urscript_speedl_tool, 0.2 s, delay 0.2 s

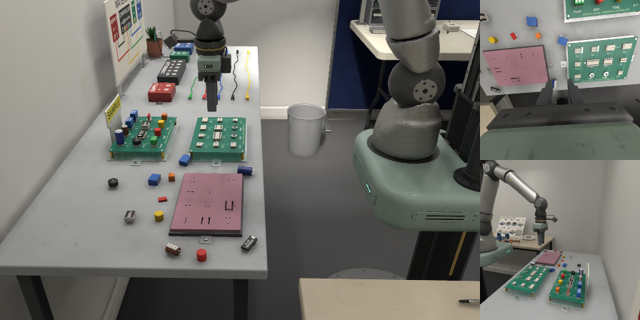R -65 382 927, 1 100 0, 2 0 100, 29. Base. Camera 559, 0 50 87, 100 0 0

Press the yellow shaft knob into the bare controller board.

speedl(in_tool([0.110, -0.225, 0.132, 0.00, 0.00, 0.00]), a=5)
rq_move(187)
set_base([0.000, 0.000, 0.00])
